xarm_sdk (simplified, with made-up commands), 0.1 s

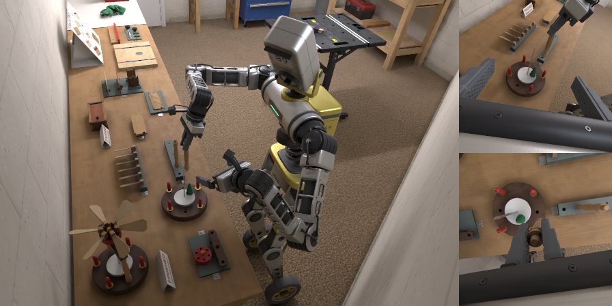R 449 -31 248, 32 3 -95, 10 -100 0, 18. L 404 216 337, 32 -82 -47, -93 -37 0, 110. Base. Camera 636 944 1101, -26 -70 -67, -95 31 5
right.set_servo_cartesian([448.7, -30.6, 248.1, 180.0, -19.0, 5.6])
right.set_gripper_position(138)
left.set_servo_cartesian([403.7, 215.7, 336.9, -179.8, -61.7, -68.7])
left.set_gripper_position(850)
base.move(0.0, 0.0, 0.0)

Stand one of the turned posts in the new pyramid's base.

right.set_servo_cartesian([445.3, 23.4, 257.1, 180.0, -19.0, 4.6])
right.set_gripper_position(1)
left.set_servo_cartesian([403.8, 215.8, 337.0, -179.8, -61.8, -68.7])
